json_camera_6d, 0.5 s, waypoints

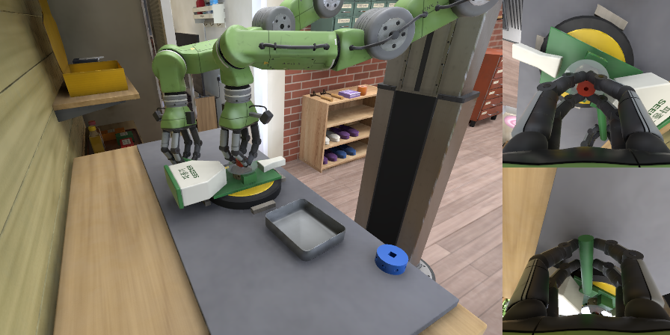R -187 -19 772, 6 95 30, 50 -29 82, 16, tips 18 -16 146, 18 16 146, -18 17 146, -18 -16 146. L -24 -21 693, 3 88 48, -64 38 -66, 0, tips 19 6 146, 18 -6 146, -18 -8 146, -18 8 146. Base. Camera 411, -3 -88 -48
{"right": {"position": [-0.187, -0.019, 0.772], "rotation": [-0.864, -0.097, 0.494, 0.500, -0.286, 0.818], "gripper": 0.016, "thumb": [0.018, -0.016, 0.146], "index": [0.018, 0.016, 0.146], "middle": [-0.018, 0.017, 0.146], "ring": [-0.018, -0.016, 0.146]}, "left": {"position": [-0.024, -0.021, 0.693], "rotation": [0.765, 0.284, -0.578, -0.643, 0.385, -0.662], "gripper": 0.000, "thumb": [0.019, 0.006, 0.146], "index": [0.018, -0.006, 0.146], "middle": [-0.018, -0.008, 0.146], "ring": [-0.018, 0.008, 0.146]}, "base": [0.000, 0.000, 0.000]}

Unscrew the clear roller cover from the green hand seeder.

{"right": {"position": [-0.187, -0.020, 0.771], "rotation": [-0.864, -0.098, 0.494, 0.500, -0.285, 0.818], "gripper": 0.002, "thumb": [0.018, -0.007, 0.143], "index": [0.018, 0.003, 0.141], "middle": [-0.018, 0.004, 0.141], "ring": [-0.018, -0.003, 0.141]}, "left": {"position": [-0.024, -0.022, 0.693], "rotation": [0.879, -0.252, 0.405, 0.476, 0.410, -0.778], "gripper": 0.000, "thumb": [0.018, -0.001, 0.143], "index": [0.018, 0.005, 0.140], "middle": [-0.018, 0.005, 0.141], "ring": [-0.018, -0.005, 0.141]}, "base": [0.000, 0.000, 0.000]}
